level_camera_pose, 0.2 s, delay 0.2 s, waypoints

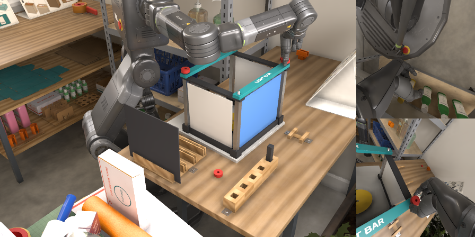R 334 558 1165, -1 100 -1, 14 1 99, 12, tips 14 28 124, 16 67 125, 6 44 72, -10 40 64, -21 39 58. L -217 1240 1802, -10 68 73, -30 -72 63, 27, tips 15 -17 124, 15 -76 126, 7 -44 74, -10 -40 66, -21 -39 59. Base. Camera 1629, -3 56 83, 100 5 0
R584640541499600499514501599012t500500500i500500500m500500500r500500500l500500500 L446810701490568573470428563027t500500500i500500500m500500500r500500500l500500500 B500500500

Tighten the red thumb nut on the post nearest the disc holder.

R583639541500600500584500554000t502510498i501492498m500500497r500500496l500500496 Li500501500r500500499
